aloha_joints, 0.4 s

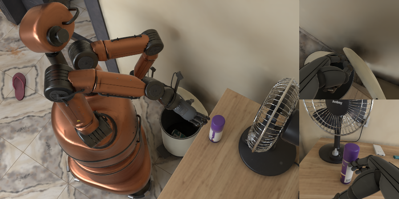R joints -116 29 -118 129 136 -22 -65, 432 -228 1080, 58 23 -78, 35 -94 -1, 78, tips 12 -6 105, 18 84 106, 3 84 106, -10 85 102. L joints 13 95 -23 108 -27 -81 135, 409 157 539, 77 -64 -4, -26 -37 89, 0, tips 27 -66 79, 24 -92 102, 4 -33 54, -8 -32 49. Torso joints 14. Camera 232 -766 2291, 2 46 -89, 98 -20 -8
[0.223, 1.659, -0.402, 1.892, -0.465, -1.415, 2.363, 0.00, 0.027, -0.066, 0.079, 0.024, -0.092, 0.102, 0.004, -0.033, 0.054, -0.008, -0.032, 0.049, -2.025, 0.500, -2.062, 2.257, 2.371, -0.389, -1.128, 0.97, 0.012, -0.006, 0.105, 0.018, 0.084, 0.106, 0.003, 0.084, 0.106, -0.010, 0.085, 0.102, 0.014]

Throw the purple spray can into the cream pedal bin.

[0.223, 1.659, -0.402, 1.891, -0.464, -1.414, 2.363, 0.00, 0.027, -0.066, 0.079, 0.025, -0.093, 0.101, 0.004, -0.033, 0.054, -0.008, -0.032, 0.049, -2.153, 0.514, -2.383, 2.263, 2.449, -0.395, -1.342, 0.97, 0.013, -0.006, 0.105, 0.018, 0.084, 0.106, 0.003, 0.085, 0.105, -0.010, 0.085, 0.102, 0.014]
